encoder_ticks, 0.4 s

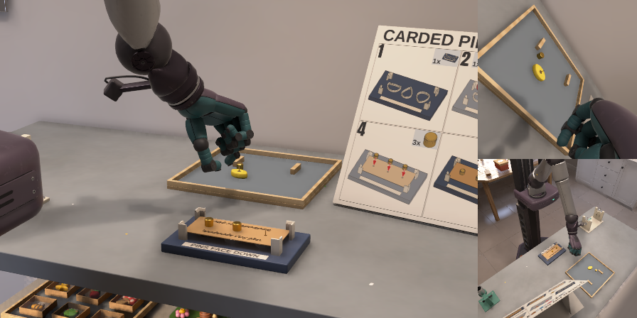R joints 12 45 7 111 57 -26 -70, 550 -120 67, -7 -36 -93, 99 -15 -1, 10, tips 18 29 106, 18 65 108, 7 44 74, -10 40 66, -21 39 59. Torso joints 781. Base. Camera -420 -531 426, 88 36 -31, 37 -93 0
2185,2558,2128,3311,2701,1751,1249,10,18,29,106,18,65,108,7,44,74,-10,40,66,-21,39,59,781,0,0,2048

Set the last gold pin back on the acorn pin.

2103,2689,2132,3021,3135,1676,935,10,18,29,106,18,65,108,7,44,74,-10,40,66,-21,39,59,781,0,0,2048
